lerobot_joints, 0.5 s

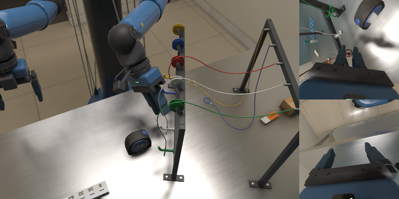R joints 27 -8 122 0 -109 -27, 355 -358 95, 8 -5 -100, 0 100 -5, 94. L joints -39 11 91 -34 -86 153, 527 11 88, 54 28 -80, -72 -34 -61, 24. Torso joints 772. Base. Camera 938 -180 659, -61 23 -76, 36 93 0
{"right_j1.pos": 27.1, "right_j2.pos": -8.3, "right_j3.pos": 122.2, "right_j4.pos": -0.3, "right_j5.pos": -108.7, "right_j6.pos": -27.3, "right_grip.pos": 100, "left_j1.pos": -39.2, "left_j2.pos": 10.8, "left_j3.pos": 91.0, "left_j4.pos": -34.0, "left_j5.pos": -86.0, "left_j6.pos": 152.8, "left_grip.pos": 26, "t1.pos": 772.5, "forward.pos": 0.0, "left.pos": 0.0, "turn_left.pos": 0.0}

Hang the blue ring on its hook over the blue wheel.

{"right_j1.pos": 27.2, "right_j2.pos": -8.3, "right_j3.pos": 122.2, "right_j4.pos": -0.3, "right_j5.pos": -108.7, "right_j6.pos": -27.4, "right_grip.pos": 100, "left_j1.pos": -40.2, "left_j2.pos": 10.7, "left_j3.pos": 91.8, "left_j4.pos": -34.4, "left_j5.pos": -87.0, "left_j6.pos": 152.9, "left_grip.pos": 43, "t1.pos": 772.5, "forward.pos": 0.0, "left.pos": 0.0, "turn_left.pos": 0.0}
